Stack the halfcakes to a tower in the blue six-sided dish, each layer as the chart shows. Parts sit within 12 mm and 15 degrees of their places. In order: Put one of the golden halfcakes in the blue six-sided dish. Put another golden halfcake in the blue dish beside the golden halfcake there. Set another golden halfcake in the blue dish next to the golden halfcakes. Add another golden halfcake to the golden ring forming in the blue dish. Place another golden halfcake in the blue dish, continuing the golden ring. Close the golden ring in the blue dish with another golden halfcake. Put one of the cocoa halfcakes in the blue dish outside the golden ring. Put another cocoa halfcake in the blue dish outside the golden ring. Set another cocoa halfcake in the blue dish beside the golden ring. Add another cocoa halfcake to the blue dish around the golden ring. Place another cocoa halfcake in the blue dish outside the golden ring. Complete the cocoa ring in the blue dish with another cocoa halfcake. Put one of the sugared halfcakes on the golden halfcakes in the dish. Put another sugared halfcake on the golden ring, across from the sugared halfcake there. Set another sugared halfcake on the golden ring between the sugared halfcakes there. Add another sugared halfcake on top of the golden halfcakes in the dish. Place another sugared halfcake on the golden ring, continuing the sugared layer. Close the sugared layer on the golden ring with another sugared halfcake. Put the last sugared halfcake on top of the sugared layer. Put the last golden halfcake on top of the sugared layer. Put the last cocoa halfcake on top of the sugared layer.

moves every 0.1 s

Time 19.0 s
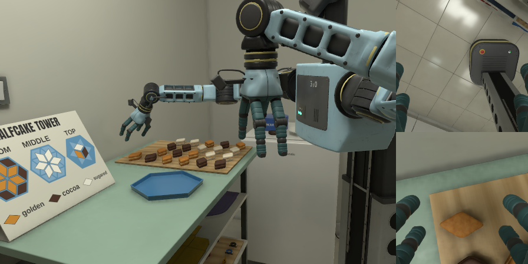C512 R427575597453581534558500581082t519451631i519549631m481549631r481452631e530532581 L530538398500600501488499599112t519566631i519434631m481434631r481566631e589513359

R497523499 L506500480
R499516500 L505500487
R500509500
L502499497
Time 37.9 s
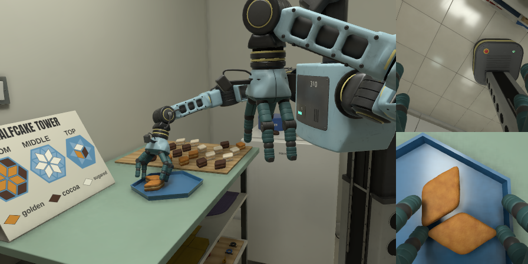C512 R458595517480587455409500540080t519452631i519548631m481545632r481455632e532533583 L531537392500600500488500599112t519566631i519434631m481434631r481566631e592514358

Rm500501500
Rm500501500r500499500
Rm500502500r500499500
Rm500502500r500498500
Rm500503499r500497499
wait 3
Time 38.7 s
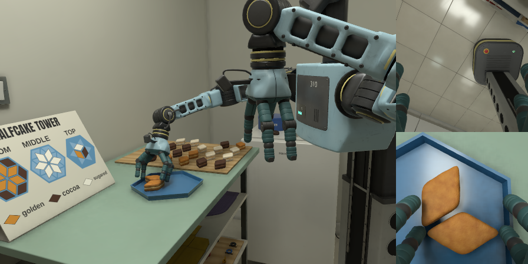C512 R458595517480587455409500540081t519451631i519549631m481549631r481451631e532533583 L531537392500600500488500599112t519566631i519434631m481434631r481566631e592514358

hold
R501499501
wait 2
R501491501
R502483502500501500500
R503477506500505500500
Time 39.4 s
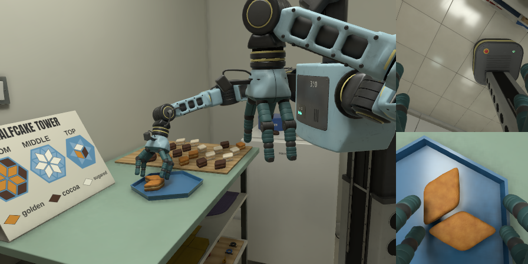C512 R458592517480587455409500541081t519451631i519549631m481549631r481451631e532532584 L531537392500600500488500599112t519566631i519434631m481434631r481566631e592514358

R506476512500510500500
R508481520500516500500
R510485525500521500500
R511490529500523500500e519488523
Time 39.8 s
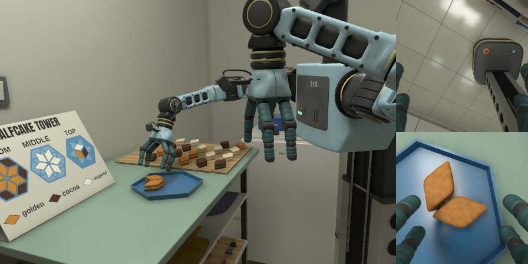C512 R460586524472587460418500557081t519451631i519549631m481549631r481451631e536529589 L531537392500600500488500599112t519566631i519434631m481434631r481566631e592514358

R511493529500524500500
R511495530500524500500
R511497530500524500500
R512497530500524499500
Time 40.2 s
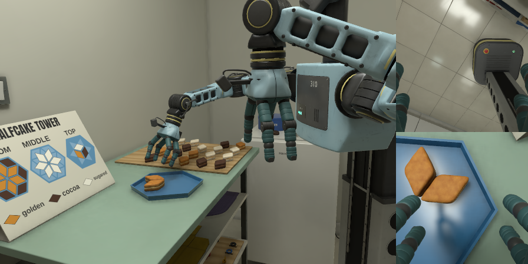C512 R464584533462587469436500577081t519451631i519549631m481549631r481451631e544526596 L531537392500600500488500599112t519566631i519434631m481434631r481566631e592514358

R512498531500524499500
R512498531500524499500
R512499531501524500500
R512499531501524500500
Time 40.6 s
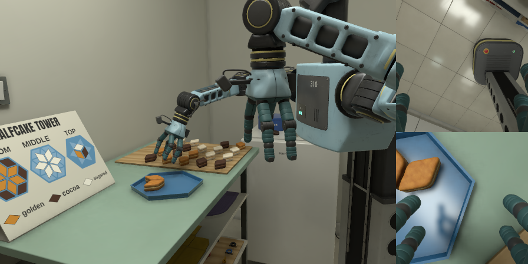C512 R467584544456587480459500591081t519451631i519549631m481549631r481451631e551525601 L531537392500600500488500599112t519566631i519434631m481434631r481566631e592514358

R512499531501524500500
R513500532500524500500
R513501532500524500500
R513502533500525500500
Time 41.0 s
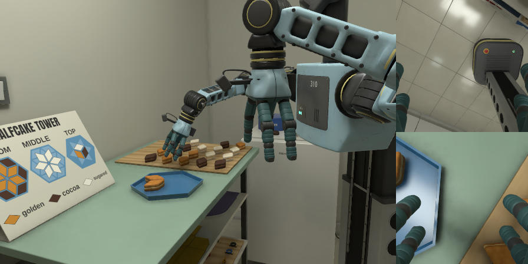C512 R472584554452587493485500599081t519451631i519549631m481549631r481451631e557525605 L531537392500600500488500599112t519566631i519434631m481434631r481566631e592514358

R513502533500525500500
R514503534501524500500
R514504534501524499500
R514506532501521499500
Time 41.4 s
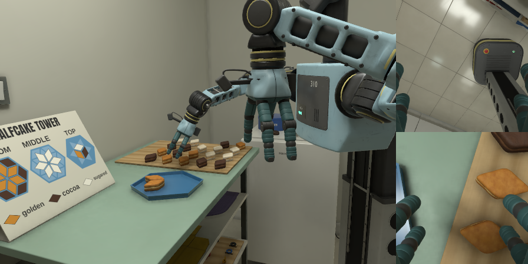C512 R476585565452587506513500599081t519451631i519549631m481549631r481451631e562525607 L531537393500600500488500599112t519566631i519434631m481434631r481566631e592514358

R513507529500518500500
R511508523500513500500
R508507518500509500500
R505505510
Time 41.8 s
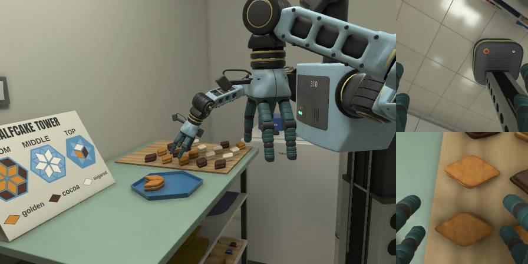C512 R480588573453588513527500596081t519451631i519549631m481549631r481451631e567525609 L531537393500600500488500599112t519566631i519434631m481434631r481566631e592514358

hold
hold
hold
hold
R501506500
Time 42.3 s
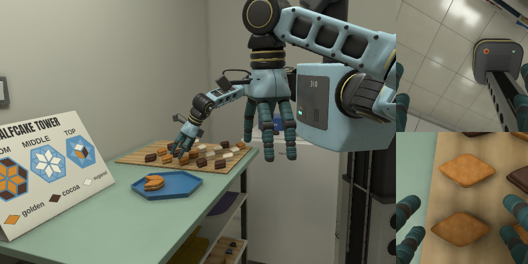C512 R480589574454588514528500596081t519451631i519549631m481549631r481451631e567525609 L531537393500600500488500599112t519566631i519434631m481434631r481566631e592514358

R500513499
R500517499
R500515499t500505500i500495500m500494500r500505500
R501510500
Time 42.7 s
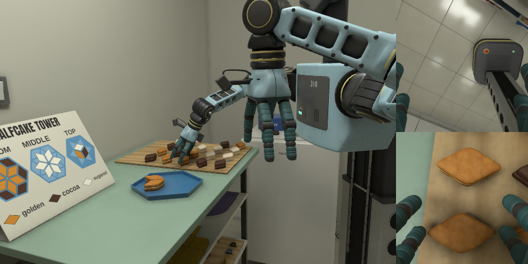C512 R479593573454588514528500596076t519454631i519547631m481547631r481453631e566526608 L531537393500600500488500599112t519566631i519434631m481434631r481566631e592514358

Ri500495500r500505500
R502502500t500503500i500495500m500494500r500506500
R501499500t500503500i500494500m500493500r500508500
R501492500t500503500
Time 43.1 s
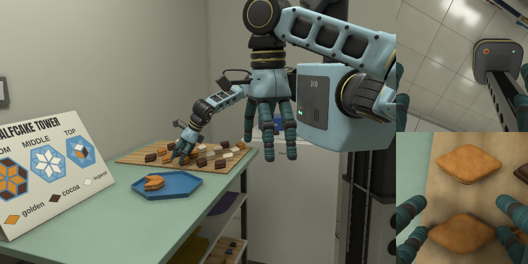C512 R480594573454588514528500596066t519458631i519541631m481545631r481455631e566526608 L531537392500600500488500599112t519566631i519434631m481434631r481566631e592514358

R501483500t500499500i500502500m500498500r500502500
R501478500i500503500
R501478500m500498501
R501484500m500497501r500503501
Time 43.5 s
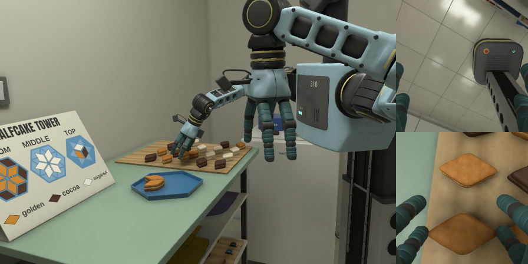C512 R480588573454588514528500596069t519457631i519542631m481545631r481455631e567525609 L531537393500600500488500599112t519566631i519434631m481434631r481566631e592514358

hold
Rm500496500
Rm500496500r500504500
hold
Rm500496500r500505500
R501497496500499500500m500495500
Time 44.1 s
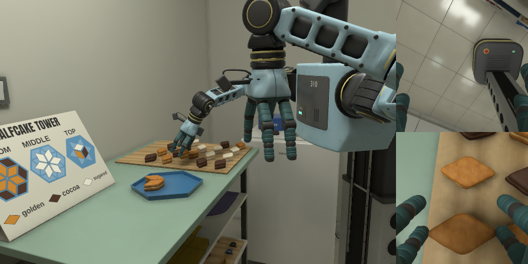C512 R480587573454588514528500596069t519457631i519543631m481544631r481455631e567525609 L531537393500600500488500599112t519566631i519434631m481434631r481566631e592514358

R500492490500498500500r500505500
R498488479500496500500
R496487466500495500500m500495500r500506500
R495488452500492500500m500494500e470499488
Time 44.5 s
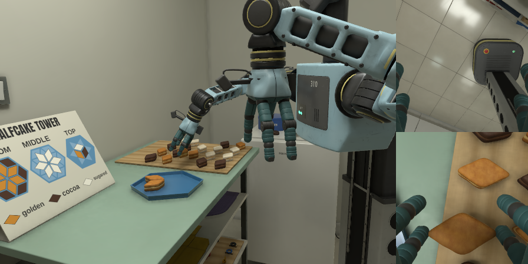C512 R479584566453588512524500597069t519457631i519543631m481544631r481456631e564525608 L531537393500600500488500599112t519566631i519434631m481434631r481566631e592514358

R493490440500490500500e462499482
R493492433500489500500e456498476
R493495429500488500500m500494500r500506499
R493497428500488500500r500507499
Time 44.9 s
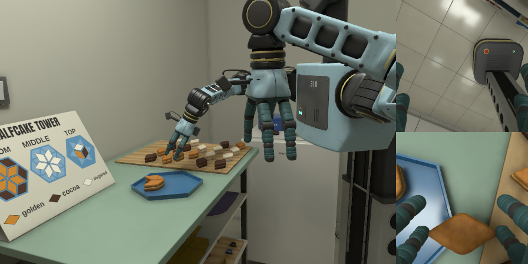C512 R475581547453588507514499599069t519457631i519543631m481544631r481456631e551524602 L531537392500600500488500599112t519566631i519434631m481434631r481566631e592514358

R493498428500488500500m500493500
R493500428499488501500
R493502428499488501500
R493504432499489501500r500507500
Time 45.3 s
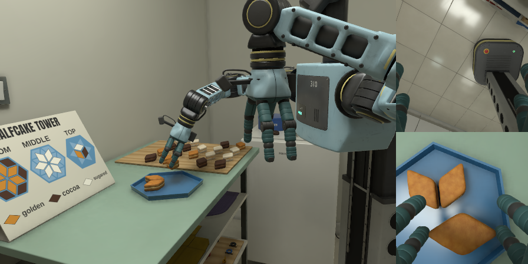C512 R471582521452588500499499600069t519457631i519543631m481544631r481456630e536526589 L531537392500600500488500599112t519566631i519434631m481434631r481566631e592514358

R494506439499490500500
R496508450499492500500m500492500r500507501e477502463
R497510462499494500500e484504471
R498513476499496501500e490505480
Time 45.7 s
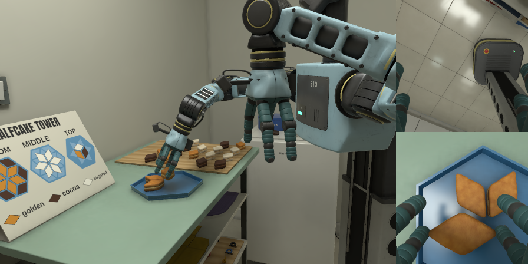C512 R469585504453588496490500600069t519457631i519543631m481544631r481456631e527527577 L531537392500600500488500599112t519566631i519434631m481434631r481566631e592514358

R500518489
R501522497
R501523501r500508500
R501521502
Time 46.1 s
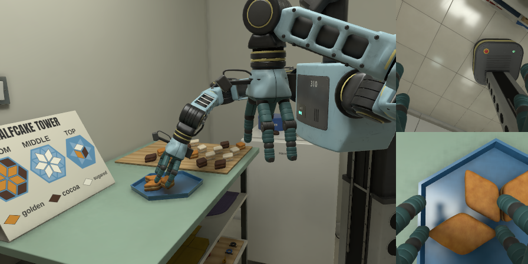C512 R469591502452588495489500599069t519457631i519543631m481544631r481456631e526530574 L531537392500600500488500599112t519566631i519434631m481434631r481566631e592514358

R501516501m500491499
R501510501t500494500i500507500m500498500r500501501
Rm500499500r500500501
Ri500505500m500501501r500500501
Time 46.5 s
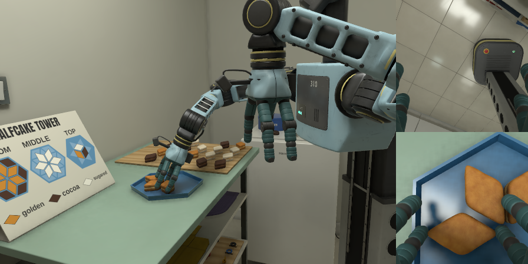C512 R469595502452588495489500599080t519452631i519548631m481544631r481455632e526532574 L531537392500600500488500599112t519566631i519434631m481434631r481566631e592514358

Rm500501501r500499500
Rm500502501
Rm500503500r500499500
Rm500503499r500498499
Rr500497499
hold
Rm500501500
R501498501
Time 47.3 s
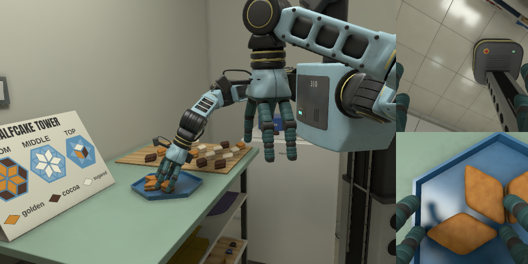C512 R469595502452588495489500599081t519451631i519548631m481548631r481451631e526532574 L531537392500600500488500599112t519566631i519434631m481434631r481566631e592514358

R501491501
R501483503
R498477514500501500500
R496476529501503500500
